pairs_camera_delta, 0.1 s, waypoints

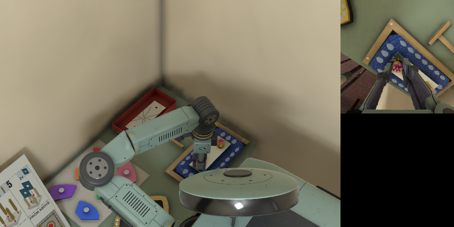R 97 153 1846, -1 65 76, 2 -76 65, 25. Base. Camera 1559, 1 -65 -76

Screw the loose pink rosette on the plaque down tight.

position x=+0 y=+0 z=+0 rotation rx=-0.3 ry=+18.1 rz=+21.3 grip=-8 | base forward=+0 left=+0 turn_left=+0.0
